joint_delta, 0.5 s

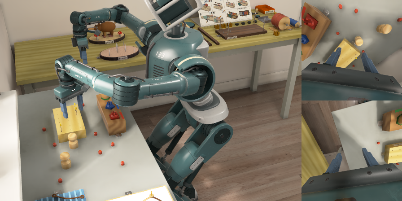R joints 113 77 -97 114 -78 101 -142, 375 -359 175, 0 1 -100, 0 100 1, 64. L joints 103 21 -95 83 103 -91 -1, 497 66 155, -1 -1 -100, 89 46 -1, 64. Torso joints 252. Base. Camera 588 1346 970, -26 -81 -53, -95 33 -2

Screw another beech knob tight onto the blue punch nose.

L446524482479451537437500 B500500500
